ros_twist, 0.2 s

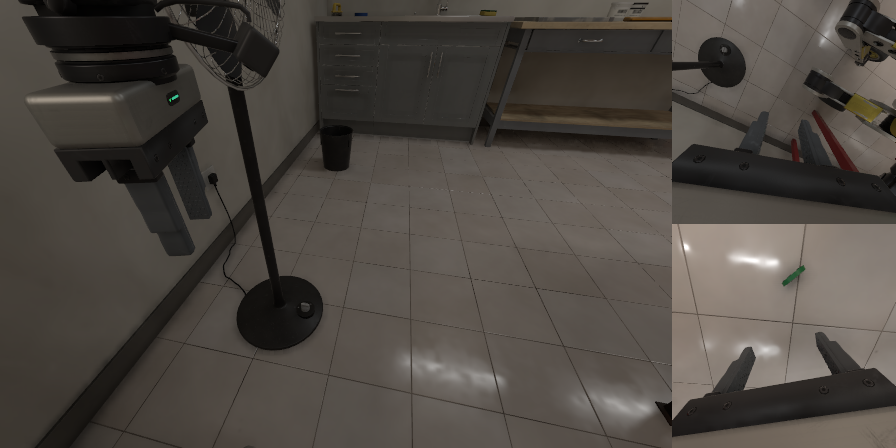R 211 -427 177, 0 0 -100, -28 96 0, 85. L 300 180 748, 0 0 -100, -97 -24 0, 42. Base. Head 9 37. Camera 126 14 898, 79 13 -61, 16 -99 0

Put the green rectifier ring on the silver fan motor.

right_twist: {linear: {x: -0.173, y: 0.026, z: -0.162}, angular: {x: 0.01, y: 0.00, z: 0.70}}
right_gripper: {position: 0.085}
left_twist: {linear: {x: 0.000, y: 0.000, z: 0.000}, angular: {x: 0.00, y: 0.00, z: 0.00}}
left_gripper: {position: 0.042}
cmd_vel: {linear: {x: 0.000, y: 0.000}, angular: {z: 0.00}}
head: {pan: 0.00, tilt: 0.00}
